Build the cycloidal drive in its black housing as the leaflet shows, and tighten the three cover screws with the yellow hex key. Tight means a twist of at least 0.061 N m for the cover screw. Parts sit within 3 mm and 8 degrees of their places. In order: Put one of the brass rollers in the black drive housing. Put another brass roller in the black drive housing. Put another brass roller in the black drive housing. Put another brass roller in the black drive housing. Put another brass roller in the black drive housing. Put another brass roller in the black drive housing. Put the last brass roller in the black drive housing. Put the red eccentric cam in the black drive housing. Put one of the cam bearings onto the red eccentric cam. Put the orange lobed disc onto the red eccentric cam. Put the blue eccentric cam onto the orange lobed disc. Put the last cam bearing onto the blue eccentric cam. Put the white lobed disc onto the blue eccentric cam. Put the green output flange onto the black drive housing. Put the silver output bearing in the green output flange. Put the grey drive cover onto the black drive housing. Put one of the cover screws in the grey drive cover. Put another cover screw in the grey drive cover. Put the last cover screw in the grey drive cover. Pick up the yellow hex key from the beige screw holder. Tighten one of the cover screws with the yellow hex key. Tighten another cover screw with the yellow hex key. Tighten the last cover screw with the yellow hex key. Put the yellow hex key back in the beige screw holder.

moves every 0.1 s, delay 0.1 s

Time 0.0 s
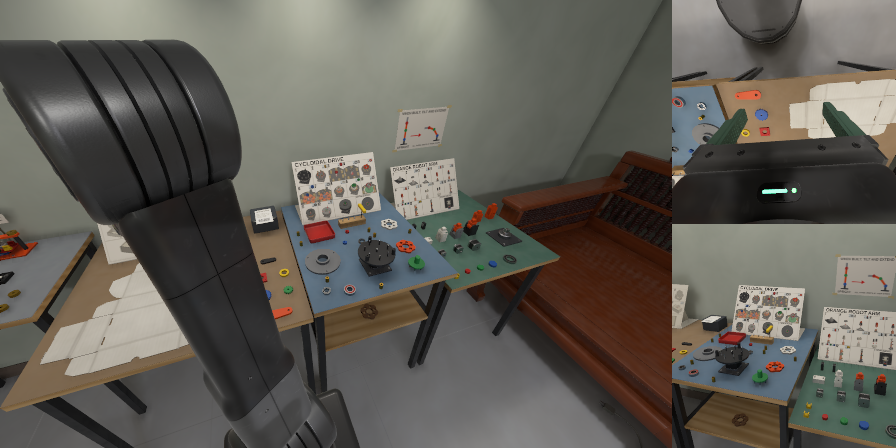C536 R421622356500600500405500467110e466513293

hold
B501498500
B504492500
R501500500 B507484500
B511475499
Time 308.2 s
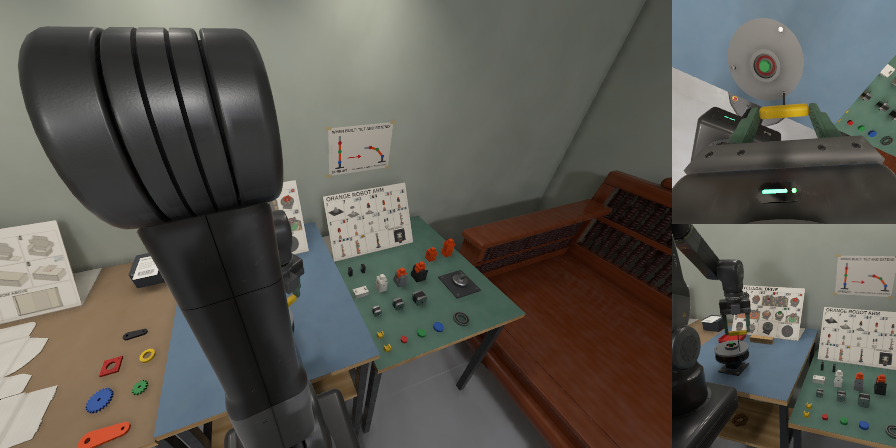C536 R467637351499600500563500578071e476512288

R500495500500454499500
R500496500500446500500
R500498500500446500500
R500499499500446500500
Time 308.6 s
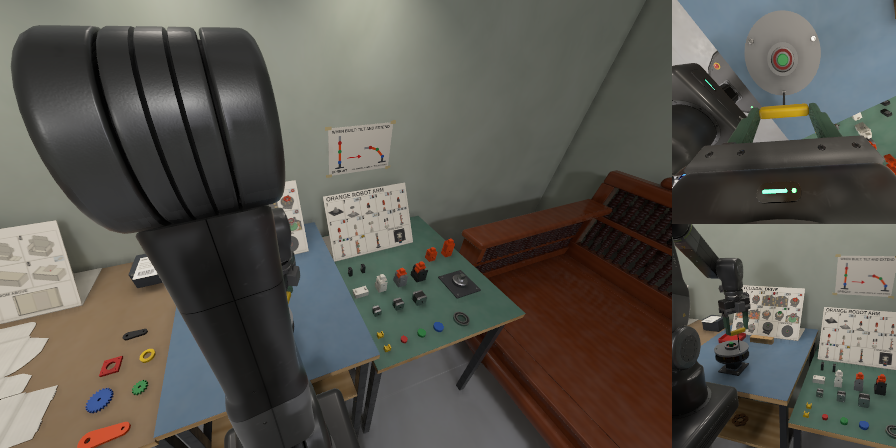C536 R467636351500600500504500600071e476512287

R500500499500446500500
R500500500500446500500
R500500500500446500500
R500500500500445500500
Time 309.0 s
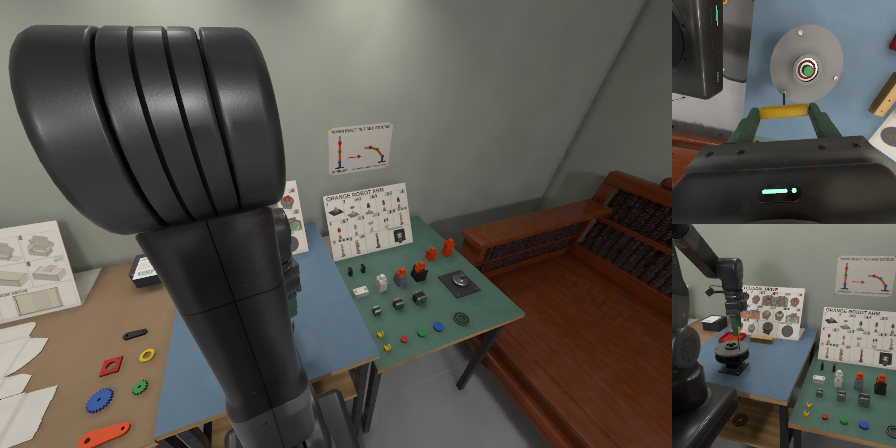C536 R467636351500600500430500572071e477512286

R500500499500445500500
R500500499500446500500
R500500500500446499500
R500499500500445499500
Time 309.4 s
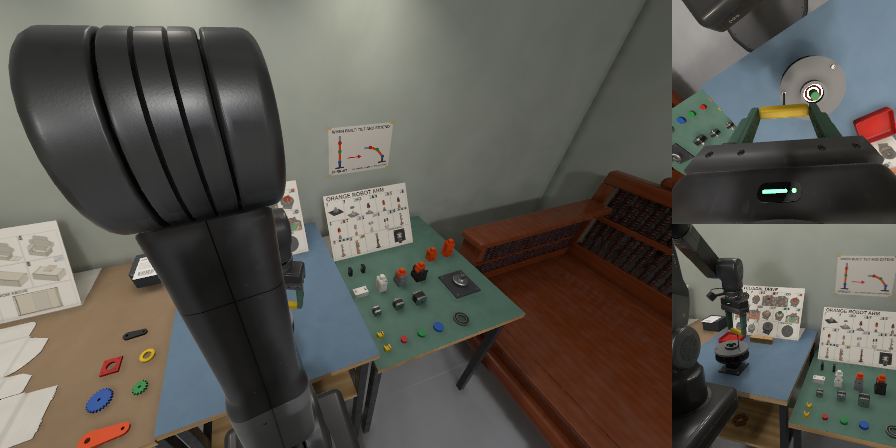C536 R467636351500600500400500498071e477512286

R500499500500445500500
R500500500500446500500
R500500500500446500500
R500500499500445500500
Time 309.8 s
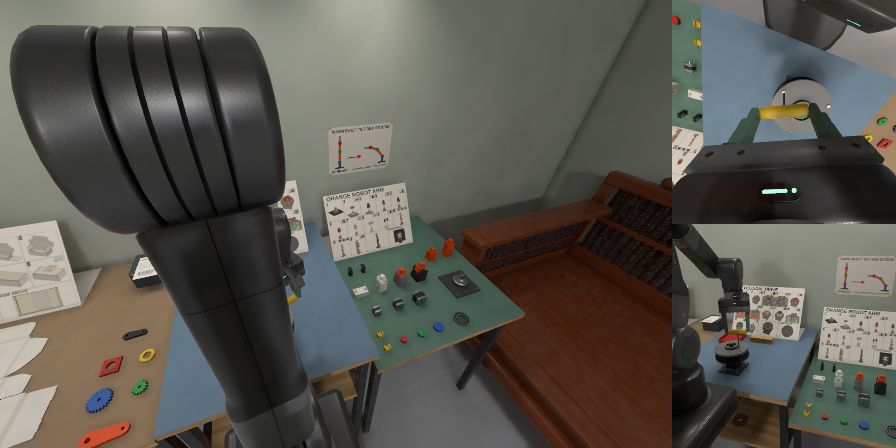C536 R467636351500600500433500426071e476512287

R501500500500445500500
R501500500500445500500
R500499500500446500500
R500499500501446500500
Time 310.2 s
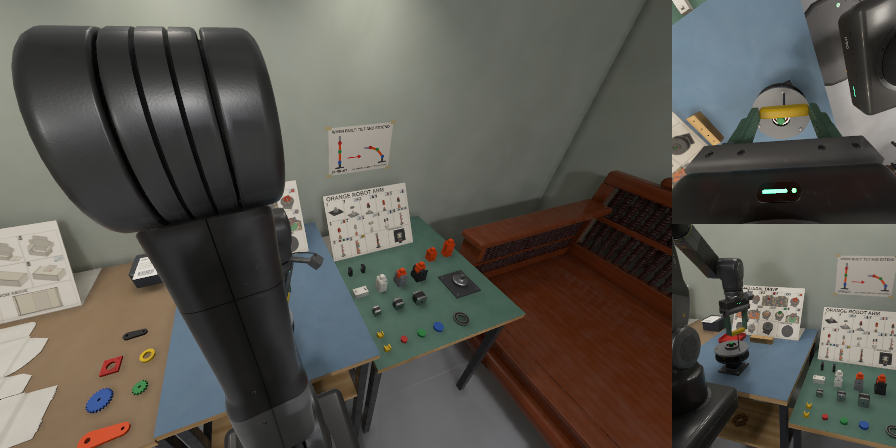C536 R467636351500600500509500400071e476512287

R500500500501445500500
R500500500500445500500
R500500500500445500500
R500500500500446500500
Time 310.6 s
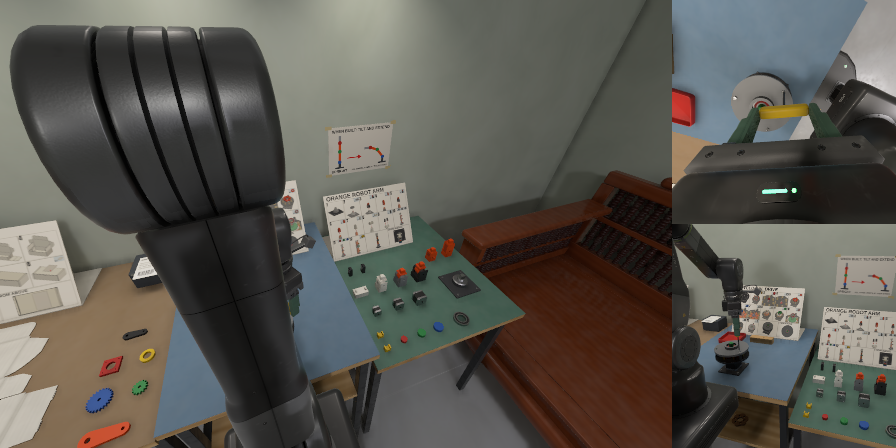C536 R467636351500600500579500439071e477512287

R500500500500449500500
R500499500500468500500
R500499500500489500500
hold
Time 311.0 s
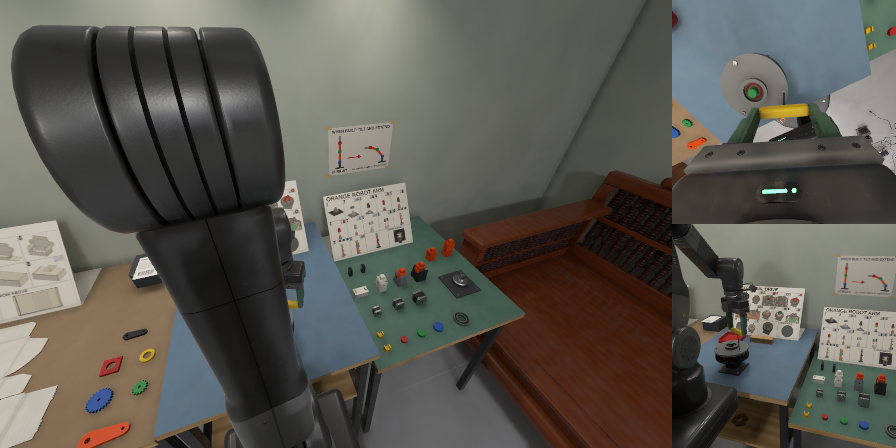C536 R467636351500600500600500493071e476512287

R500500499500500500500
R500501499
R500503500
R500505500500503500500
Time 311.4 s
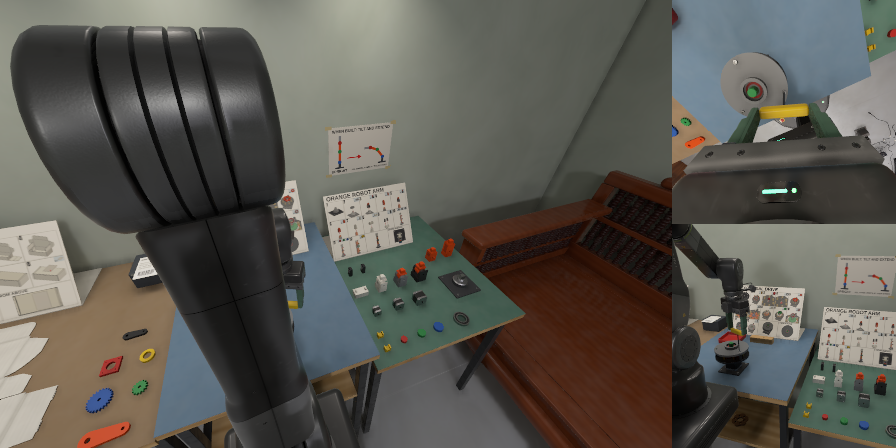C536 R467636351500600500600500493071e476512287

R500504500500522500500
R500502499500543500500
R500501499500553500500
R500501499500555500500
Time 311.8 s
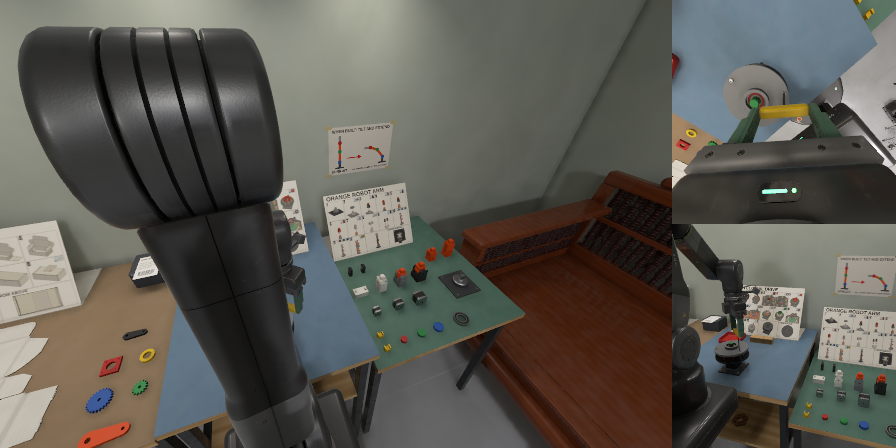C536 R467637351500600501588500453071e476512288

R500501499499555500500
R500501500499555501500
R500501499499555501500
R500500499500553500500
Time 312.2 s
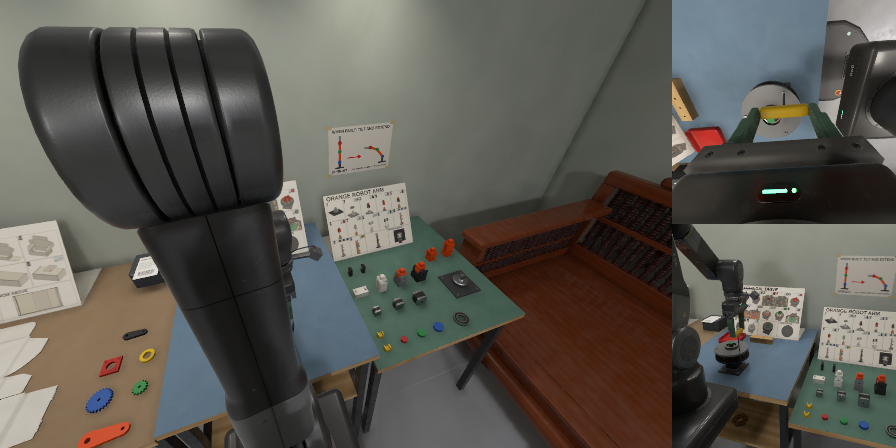C536 R467637351500600500526500403071e476512288

R500500499500540500500
R500500499499526500500
R500500500499520500500
R500500499500518500500
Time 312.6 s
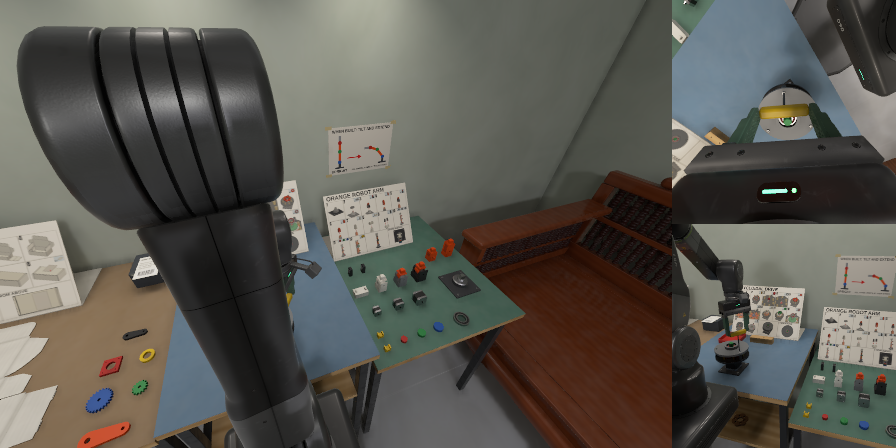C536 R467637351500600500472500404071e476512288

R500500499500518500500
R500500499500520500500
R500500500499533500500
R500500500499547500500
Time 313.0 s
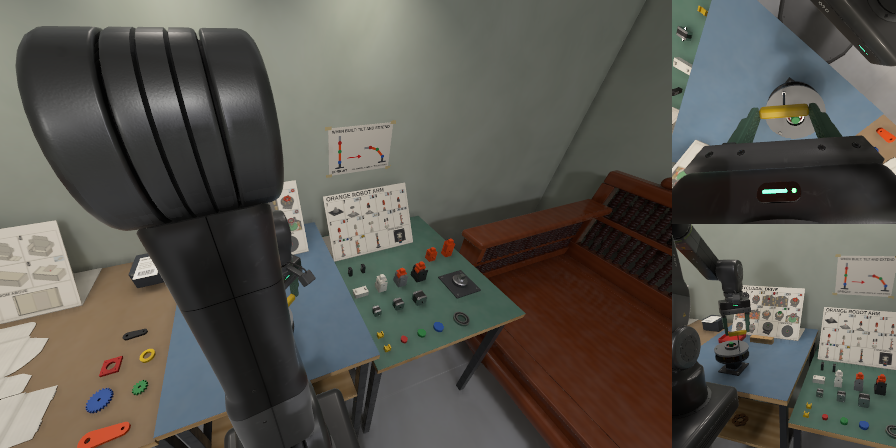C536 R467637351500600501444501417071e476512287

R500500500500553500500
R500500499500554500500
R500500500500554500500
R500500500500555501500
